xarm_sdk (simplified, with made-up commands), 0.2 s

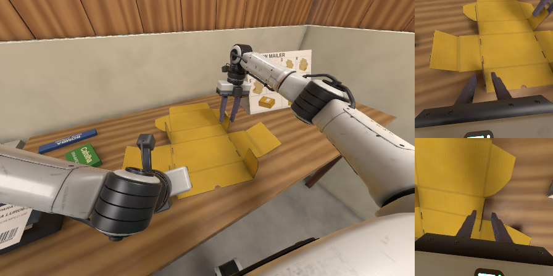R 620 -288 59, -4 13 -99, -6 -99 -12, 44. L 391 1 50, 55 -14 -82, -6 -99 12, 44. Base. Head -19 43. Camera 148 -27 430, 69 -24 -68, -33 -94 0
right.set_servo_cartesian([620.2, -287.5, 59.1, -172.9, 2.9, -3.2])
right.set_gripper_position(293)
left.set_servo_cartesian([390.5, 1.3, 49.9, 171.5, -33.8, 1.1])
left.set_gripper_position(295)
base.move(0.0, 0.0, 0.0)
head.move(-19.2, 42.8)

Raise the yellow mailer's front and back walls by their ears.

right.set_servo_cartesian([620.6, -286.4, 59.1, -173.6, 3.1, -3.2])
right.set_gripper_position(27)
left.set_servo_cartesian([390.9, 0.5, 50.4, 172.4, -33.8, 0.6])
left.set_gripper_position(29)
